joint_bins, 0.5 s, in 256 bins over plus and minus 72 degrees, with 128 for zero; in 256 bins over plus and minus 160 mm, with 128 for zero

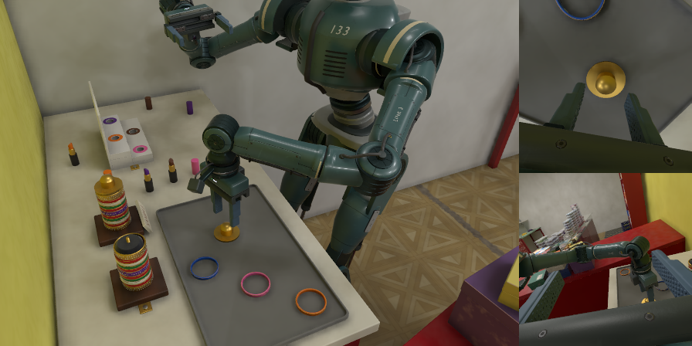R joints 43 47 -15 122 -62 56 -23, 398 -97 382, 15 99 -7, 99 -15 -8, 110. L joints 67 28 -66 86 -111 100 56, 513 140 65, 0 0 -100, 8 -100 0, 50. Torso joints 417. Base. Camera 890 762 703, -49 -65 -59, -80 60 0

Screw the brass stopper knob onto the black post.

128 128 128 128 128 128 128 255 124 128 126 126 125 123 127 116 128 128 128 128
